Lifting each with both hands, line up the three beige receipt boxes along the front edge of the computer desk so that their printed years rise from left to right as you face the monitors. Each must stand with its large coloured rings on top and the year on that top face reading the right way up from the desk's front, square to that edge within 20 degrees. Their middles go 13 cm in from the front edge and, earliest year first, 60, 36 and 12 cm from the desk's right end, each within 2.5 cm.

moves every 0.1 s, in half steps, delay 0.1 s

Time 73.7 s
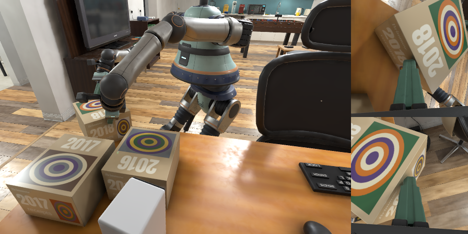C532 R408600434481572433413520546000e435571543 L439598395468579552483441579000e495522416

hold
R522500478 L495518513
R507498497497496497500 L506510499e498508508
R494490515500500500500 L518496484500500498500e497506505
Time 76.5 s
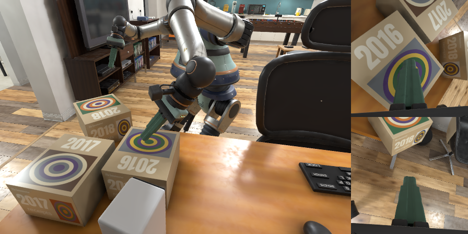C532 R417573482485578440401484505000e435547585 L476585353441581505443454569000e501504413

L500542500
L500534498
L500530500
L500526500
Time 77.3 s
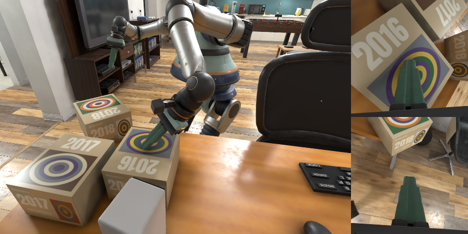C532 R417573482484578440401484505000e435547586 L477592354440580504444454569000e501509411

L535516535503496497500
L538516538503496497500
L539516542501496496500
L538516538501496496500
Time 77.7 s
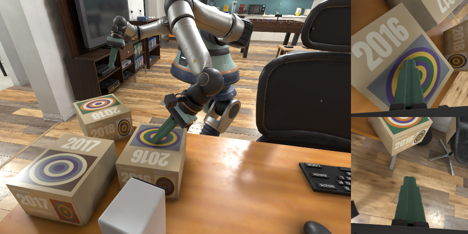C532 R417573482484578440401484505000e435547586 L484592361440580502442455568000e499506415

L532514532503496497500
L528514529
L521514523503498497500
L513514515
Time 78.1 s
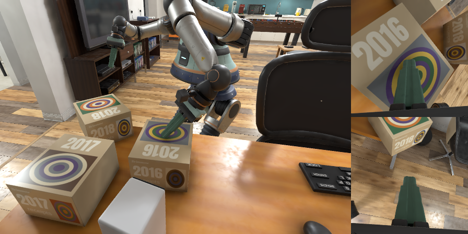C532 R417573482484578440401484505000e435547586 L490592367440580501440455566000e499504418

hold
hold
L501490502500500498500
R500498498 L502468500500498500500
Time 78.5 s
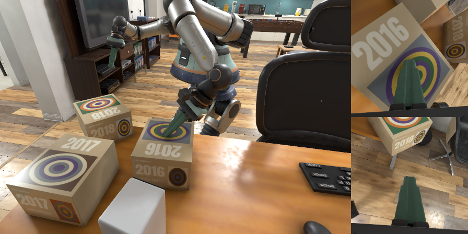C532 R417573482484578440401484505000e435547586 L491592368441580501440455566000e498503418

R502490492499496506500 L505454497
R506482485499490512500 L511458498
R511474472500482518500 L517476496500498500500
R513468460501476523500 L522492495500496500500
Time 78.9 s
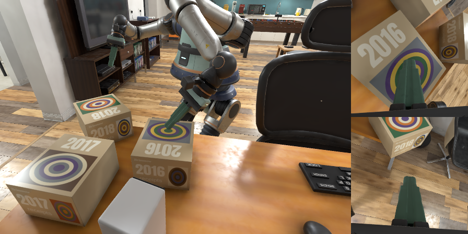C532 R418570479483577439402478500000e435547584 L493584368440580500439455565000e499499421

R515466454500474525500 L524498493
R515466454500474527500 L524498493500498500500
R517468455500474527500 L524500495502496500500
R519472453500476527500 L524500495502496500500
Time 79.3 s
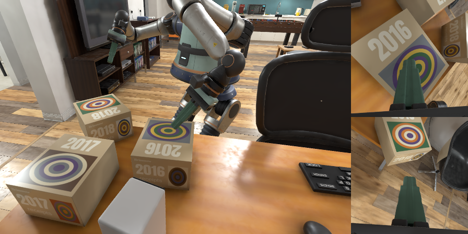C532 R421563470481573435410460481000e430549575 L498583366440580498437455563000e501498419

R518476449500476527500 L524500495500496500500
R518476449500474527500 L524500495500496500500
R520480449500474527500 L522500495
R523482448498474524500 L522500495500498500500
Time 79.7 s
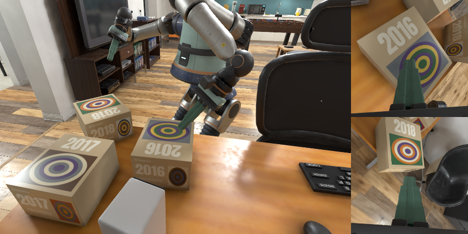C532 R426557459479569431425443465000e426549564 L503583365440580497436454561000e502497416

R521484445498474524500 L521502497500496500500
R521486445500474527500 L519502496500496500500
R521490445500476527500 L519500496500496500500
R521492443500476527500 L519500496502496500500
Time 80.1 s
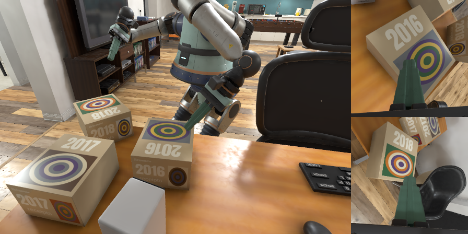C532 R430554447480565427446430453000e424548553 L507583365440580495434454560000e504497413

R523494444500474527500 L519502496
R523496444498474526500 L517502496500498500500
R523500444498474526500 L517502498500496500500
R523502444500474527500 L515502497500496500500
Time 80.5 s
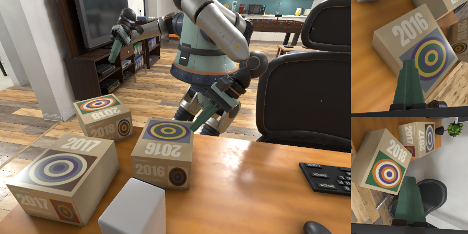C532 R435553435481561423471422445000e424548543 L511584364440580494433454558000e506498411

R524502442500474527500 L515502497500496500500
R524506442500474527500 L515502497500496500500
R523508444500476525500 L515502499502496500500
R525512444500474525500 L513504499
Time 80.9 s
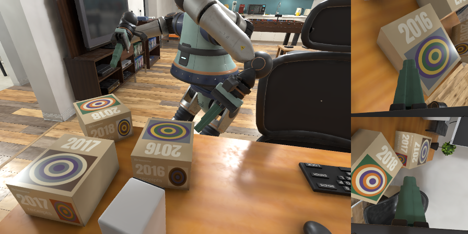C532 R441554422485558420498419442000e425546533 L515584363440580493431454556000e507498409

R526514442498474526500 L513504499500496500500
R523516444498474526500 L511504498500496500500e508496494
R523518444500474527500 L511502498500496500500
R523520446500474527500 L509502498
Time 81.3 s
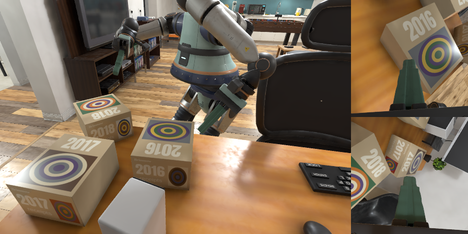C532 R446557410489555417525421444000e427546524 L517585363440580492430453553000e508498407

R525524446500474527500 L508504500500496500500
R523524448500476527500 L508504500
R523526448498476526500 L506504499502496500500
R523530448498474526500 L506504499
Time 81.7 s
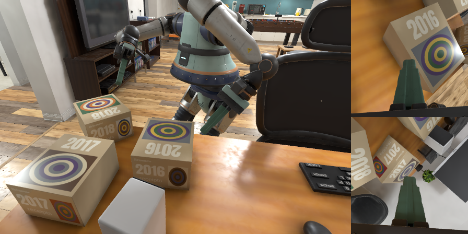C532 R451562398495553415550428452000e430545516 L519585363440580490429453552000e509498406

R522534450500474527500 L504504501500496500500
R522534452500474527500 L504504501500496500500
R522536452500474527500 L502504500
R521538454500476527500 L502504500500496500500
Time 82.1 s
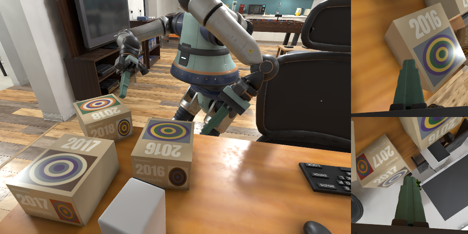C532 R456569387501552415572440464000e434544507 L520586363440580489427452550000e509498406

R521540456500476527500 L500504502500496500500
R518542457500474525500 L499504504502496500500
R517542461500476525500 L498504501
R515540464501478523500 L498504501500498500500
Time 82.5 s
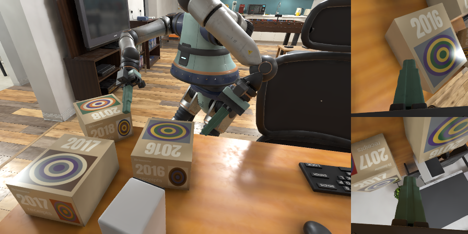C532 R461578377507553415587456479000e440542499 L520587364441580488426452547000e509498406

R513534472500482518500 L498504501500498500500
R509528478498486516500 L498504501500498500500
R508524481499488514500 L496502501500498500500
R505520487500492510500
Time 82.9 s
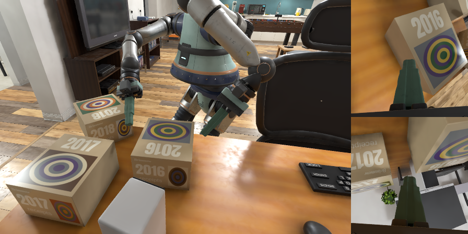C532 R464585371511554416594468491000e447543492 L519588364441580487425452546000e509498406

R504512493501496506500
hold
hold
hold
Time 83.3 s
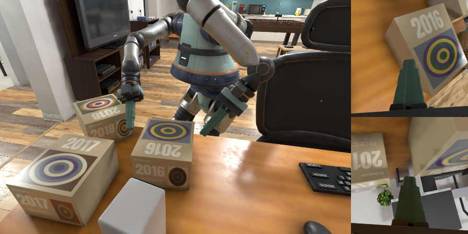C532 R464588369511554417596472494000e450544490 L519588364441580487425452546000e508498407

R498508501 L502510500
R495524503500500498500 L504528501
R493540503 L504544501
R498548501 L502550499
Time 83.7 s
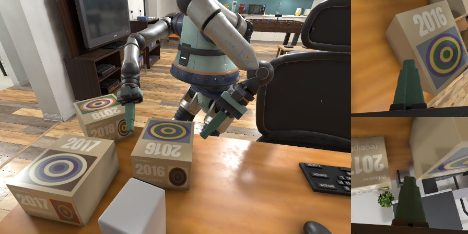C532 R463591370511554417595471494000e450546490 L519592364441580487425452546000e509500405

R502544500 L498542500
R504530499 L496530501
R513516497 L487516503
R524506495 L476506505
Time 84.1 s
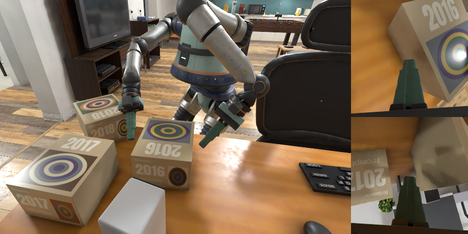C532 R464599370511554417595471494000e453551490 L519600364441580487425452546000e509506402

R528500496 L472500504
R526498496 L474500504
R522498495 L479500503500500502500
R517500496500498500500 L481500504
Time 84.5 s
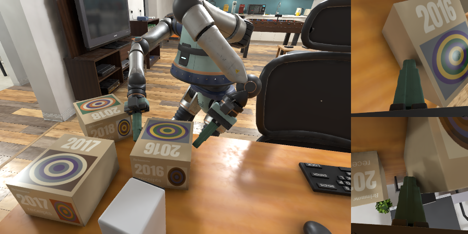C532 R469599369511554417595471493000e455550488 L514600365441580486425453546000e506506405

R519494496 L483492504501502502500
R519480496 L483480504
R523466497 L485468503
R525452498 L485458503
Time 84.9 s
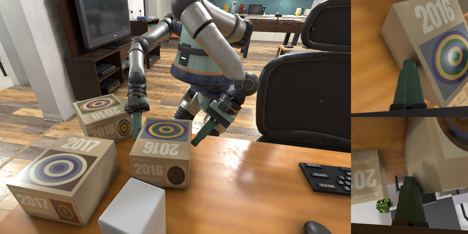C532 R469598369510555417596472493000e455549488 L513598365442580487424453545000e505505407

R525458498 L485462503
R526474496
hold
hold
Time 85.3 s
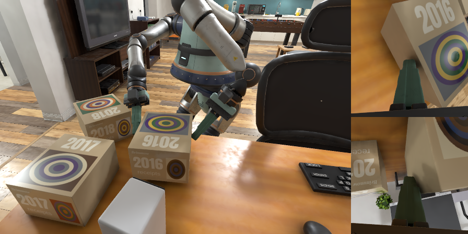C532 R469592369509555417596473492000e453546488 L513593365442580486424453545000e505500410

R525492498 L487496503
R529484499 L485488505
R537472498497494493500 L478476507501504506500
R547460501498492491500 L479466511500506508500
R558454505496488491500 L484460517501506513500
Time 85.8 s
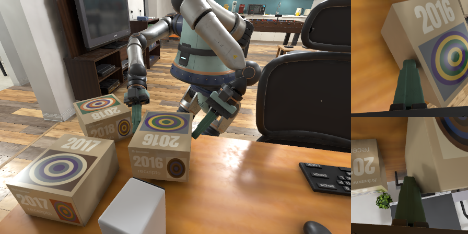C532 R469590369509556417596473492000e452545488 L512591365442580486424453545000e505499411

R571460514496488491500 L492466525501508513500
R581472523496488489500 L499478533501510513500
R589480531494488488500 L507490541501512513500
R596486537495488486500 L516496545503512515500
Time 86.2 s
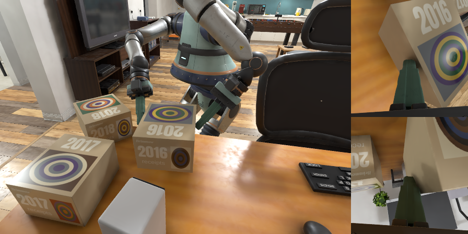C532 R473585373512556418595471494000e448542491 L516585369439578487427450546000e507495411

R603492545495488486500 L525502549503512515500
R606496549495486486500 L532508555502514517500
R596512547493484484500 L527524550502514517500
R581536533493482484500 L514548536504512517500
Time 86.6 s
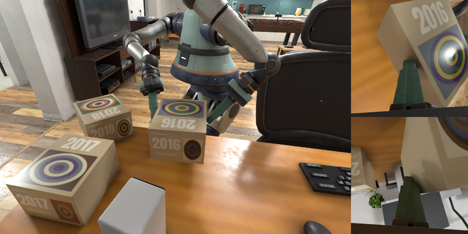C532 R484585383515555418595468496000e443546497 L526585378434574491432446549000e513497403

R564550517495484485500 L498562524505510515500
R554546506 L487556513
R549534501496488491500 L479544510
R546518498 L475530509
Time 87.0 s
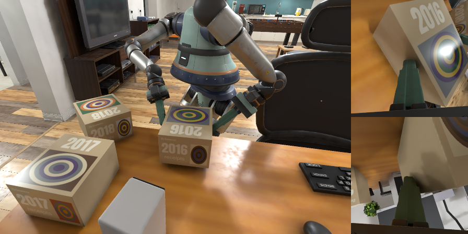C532 R489597388520553418593463500000e444556501 L531597382429570495438441551000e520507392

R546504498 L476516507
R543504500 L474506506
hold
hold
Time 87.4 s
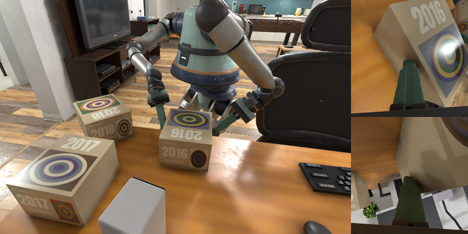C532 R489599388521552417593463501000e445557501 L531600382429570495438441551000e521510390

hold
R518500504499496496500 L502500500501502502500
R492490508500498498500 L526490496500500500500
R484464507 L528464494
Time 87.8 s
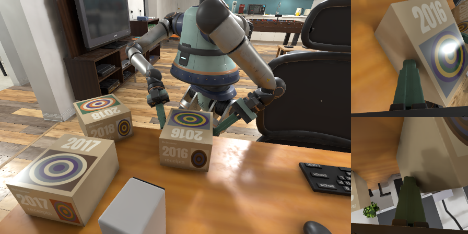C532 R489599389522551417593462501000e444558502 L533600382429570495438441551000e522510390

R483434504500500500500 L517440498
R483424512501504496500 L508442500500502500500
R478420526504508493500 L504454499500504500500e505462514
R470422538507512489500 L502472499498506500500e515466508
